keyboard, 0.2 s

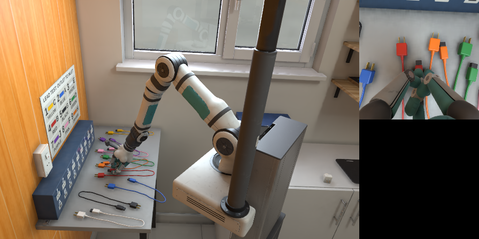R -288 925 1149, -54 84 -4, 64 44 63, 18, tips 0 23 110, -22 9 83, 11 16 147, 4 -7 129, -20 -6 147. Base. Camera 944, 3 48 88, 100 -5 0

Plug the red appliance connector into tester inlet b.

> d1 z7
